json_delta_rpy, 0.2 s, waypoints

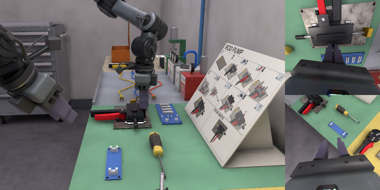R 204 -293 170, 42 49 -77, 76 -64 0, 32. L 413 66 55, 0 0 -100, 27 96 0, 8. Base. Camera 328 -848 388, 8 95 -31, 100 -9 0

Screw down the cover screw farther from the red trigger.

{"right": {"position": {"x": 0.1, "y": -0.4, "z": 0.2}}, "left": {"position": {"x": 0.0, "y": -0.2, "z": -0.9}, "rotation": {"roll": 0.0, "pitch": 0.0, "yaw": -26.0}, "grip": 0.00}}
